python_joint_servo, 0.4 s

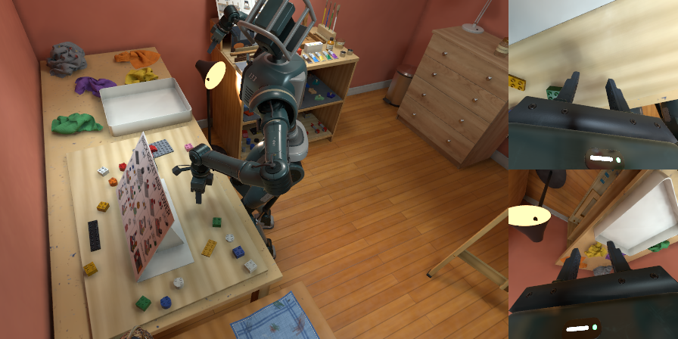R joints 118 106 -84 138 -91 97 -135, 309 -413 288, 47 -12 -88, 25 97 0, 50. L joints 69 91 -87 129 -103 76 32, 308 375 70, 4 2 -100, -13 -99 -3, 50. Torso joints 381. Base. Camera 200 1192 1037, -8 -70 -71, -100 3 7
right.servo_j([2.054, 1.853, -1.460, 2.415, -1.592, 1.701, -2.360])
right.gripper.move(0.050)
left.servo_j([1.211, 1.590, -1.515, 2.254, -1.805, 1.318, 0.563])
left.gripper.move(0.050)
torso.move(0.381)
base.move(0.000, 0.000, 0.000)

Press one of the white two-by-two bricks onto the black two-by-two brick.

right.servo_j([2.054, 1.852, -1.459, 2.415, -1.592, 1.702, -2.359])
left.servo_j([1.247, 1.896, -1.609, 2.227, -1.740, 1.214, 0.492])
